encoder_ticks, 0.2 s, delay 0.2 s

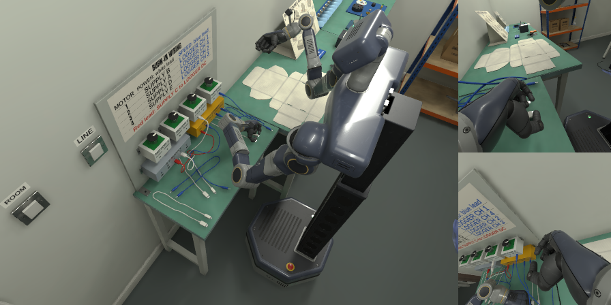R joints 53 44 -12 93 69 -104 41, 488 -323 373, 11 87 -48, 93 -26 -26, 6, tips 17 32 106, 18 63 108, 6 43 74, -10 40 66, -21 39 60. L joints 1 37 -55 59 78 -74 -45, 357 -112 51, -47 -6 -88, -5 100 -5, 12, tips 17 -28 106, 17 -66 108, 6 -44 74, -10 -40 66, -22 -39 59. Torso joints 666. Base. Camera 26 787 1216, 28 -52 -81, -86 -51 2
2653,2553,1914,3111,2838,863,2512,6,17,32,106,18,63,108,6,43,74,-10,40,66,-21,39,60,2062,2468,1423,2717,2931,1206,1538,12,17,-28,106,17,-66,108,6,-44,74,-10,-40,66,-22,-39,59,666,0,0,2048

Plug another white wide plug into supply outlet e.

2653,2553,1914,3112,2838,863,2513,7,17,32,106,18,63,108,6,44,73,-10,40,66,-21,39,60,1985,2526,1467,2529,2989,1227,1419,12,18,-28,106,17,-66,108,6,-44,74,-10,-40,66,-21,-39,59,666,0,0,2048
